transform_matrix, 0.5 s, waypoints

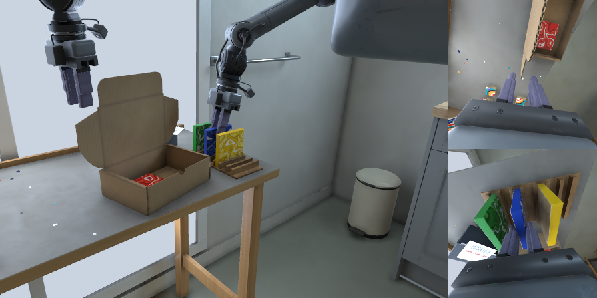R 504 -247 95, 7 25 -97, -97 24 0, 20. L 592 144 244, 0 -6 -100, -100 0 0, 30. Base. Camera -47 564 410, 51 -78 -36, -83 -55 3
right matrix: -0.233 -0.970 0.067 0.504 -0.937 0.242 0.250 -0.247 -0.259 -0.004 -0.966 0.095; gripper: 0.020
left matrix: -0.003 -1.000 0.003 0.592 -0.998 0.003 -0.055 0.144 0.055 -0.003 -0.998 0.244; gripper: 0.030
base: 0.000 0.000 0.000

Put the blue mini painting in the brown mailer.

right matrix: -0.233 -0.970 0.071 0.503 -0.937 0.243 0.251 -0.247 -0.261 -0.008 -0.965 0.109; gripper: 0.012
left matrix: -0.002 -1.000 0.006 0.591 -0.998 0.002 -0.056 0.144 0.056 -0.006 -0.998 0.244
